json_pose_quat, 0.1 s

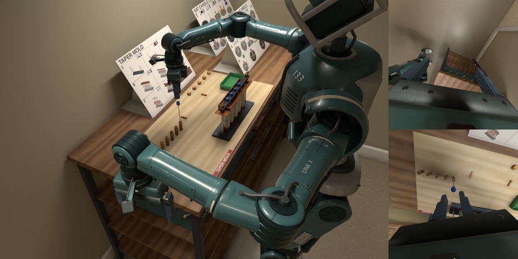R 543 -126 1060, 0 0 -100, 17 -99 0, 28. L 451 449 1108, 0 0 -100, 100 -8 0, 110. Base. Camera 202 853 1742, 21 -73 -65, -97 -23 -5
{"right": {"position": [0.543, -0.126, 1.060], "rotation": [0.002, -0.996, -0.085, 0.001], "gripper": 0.028}, "left": {"position": [0.451, 0.449, 1.108], "rotation": [0.001, -0.734, -0.680, 0.000], "gripper": 0.110}, "base": [0.000, 0.000, 0.000]}

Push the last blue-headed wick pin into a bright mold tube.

{"right": {"position": [0.545, -0.126, 1.057], "rotation": [0.002, -0.996, -0.084, -0.002]}}
